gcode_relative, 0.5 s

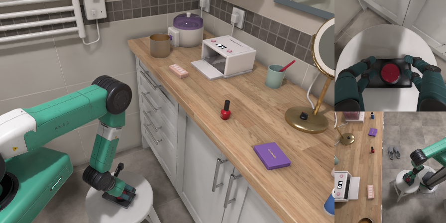R 168 380 479, 5 46 -89, 99 -11 0, 63, tips 18 -40 147, 18 39 147, -18 41 147, -18 -41 146. Camera 578 -205 1423, -27 75 -60, 94 33 0

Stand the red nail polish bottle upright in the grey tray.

G91 G1 X0.0 Y0.8 Z82.3 A-5.7 B1.3 C-1.6 S57.9
M100 (thumb) 0.0 5.2 0.0
M100 (index) 0.0 -5.4 0.0
M100 (middle) 0.0 -5.5 0.0
M100 (ring) 0.0 5.9 0.0
